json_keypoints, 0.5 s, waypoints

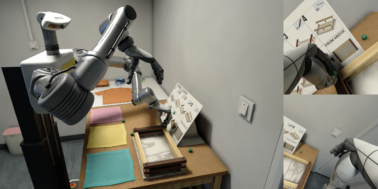R 499 -260 515, 0 0 -100, 100 0 0, 104, tips 9 -10 133, 25 112 135, 7 113 135, -11 113 131. L 640 80 102, 1 3 -100, -100 -9 -1, 14, tips 16 -35 134, 25 -64 135, 6 -67 135, -11 -60 131. Base. Camera 465 -1010 771, 3 92 -39, 100 -4 -2
{"right": {"points": [498.8, -260.1, 635.2, 436.7, -260.0, 515.3, 560.4, -259.9, 515.1], "thumb": [8.8, -10.0, 133.1], "index": [24.9, 112.2, 134.9], "middle": [6.5, 112.7, 135.3], "ring": [-11.4, 113.1, 131.3]}, "left": {"points": [638.8, 76.5, 222.2, 622.7, 78.4, 102.1, 657.0, 81.5, 102.4], "thumb": [16.0, -34.8, 133.8], "index": [24.9, -64.3, 135.3], "middle": [6.2, -66.7, 135.3], "ring": [-10.9, -60.2, 130.8]}, "base": [0.0, 0.0, 0.000]}

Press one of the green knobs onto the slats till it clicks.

{"right": {"points": [499.1, -259.7, 635.1, 437.1, -259.6, 515.2, 560.8, -259.5, 515.0]}, "left": {"points": [639.0, 76.6, 216.2, 629.8, 79.1, 96.1, 649.8, 80.9, 96.3], "thumb": [14.2, -55.6, 126.4], "index": [23.6, -54.0, 130.8], "middle": [6.2, -58.4, 131.9], "ring": [-10.9, -60.1, 130.9]}}
